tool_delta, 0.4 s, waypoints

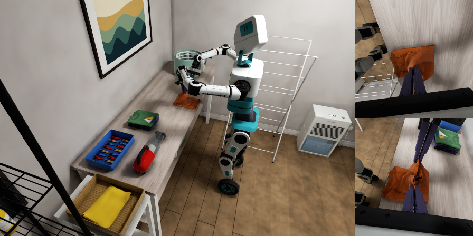R 98 966 1672, -31 81 -49, -93 -14 34, 3. L 58 964 1564, 10 95 29, -94 0 34, 4. Base. Camera 1111, 0 62 78, 100 0 0

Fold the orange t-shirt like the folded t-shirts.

R500501497499499499497 L501501496497500502496 B500500500
